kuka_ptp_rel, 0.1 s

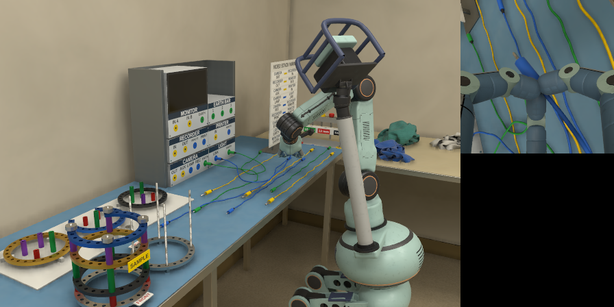R joints -56 -17 125 -49 102 -45, 260 35 110, 24 -74 -63, -22 59 -78, 1, tips 0 -6 129, 9 4 133, -9 4 133. Torso joints 34. Base. Camera -363 1648 606, 47 -84 -28, -87 -49 0

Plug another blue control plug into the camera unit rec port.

PTP_REL {A1 1.46, A2 -0.01, A3 -0.64, A4 -1.84, A5 -5.43, A6 -3.87}
GRIP(0.0)
